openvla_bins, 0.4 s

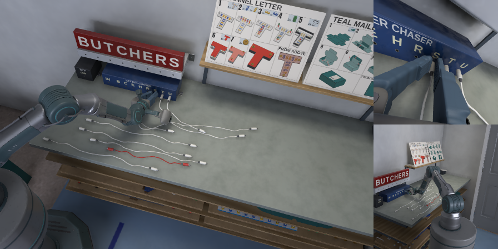R -165 -153 1569, 34 -49 81, 94 21 -27, 10. Base. Camera 1255, 7 -57 -82

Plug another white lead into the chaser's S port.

130 124 131 128 128 128 0 128 128 128
